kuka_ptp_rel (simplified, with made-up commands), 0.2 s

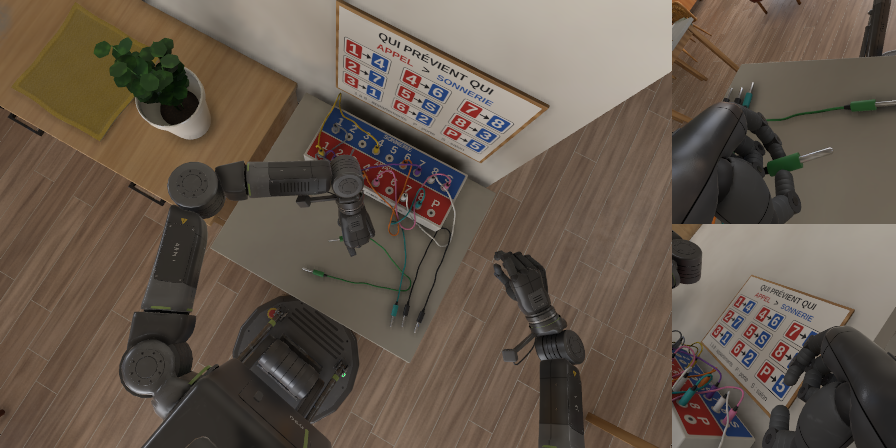R joints 99 46 -123 70 38 52 56, 611 -173 197, 33 73 -60, 25 55 80, 10, tips 17 29 106, 18 65 108, 6 43 74, -10 41 66, -21 39 60. L joints 86 36 -91 82 121 -79 -82, 451 120 82, -3 2 -100, 55 84 0, 0, tips 18 -38 104, 19 -61 107, 7 -45 62, -10 -43 55, -22 -43 50. Torso joints 271. Base. Camera 339 71 1050, 12 10 -99, 64 -77 0

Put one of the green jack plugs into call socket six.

R: GRIP(10.6)
L: PTP_REL {A1 0.34, A2 3.73, A3 1.65, A4 4.09, A5 -1.93, A6 6.28, A7 4.01}
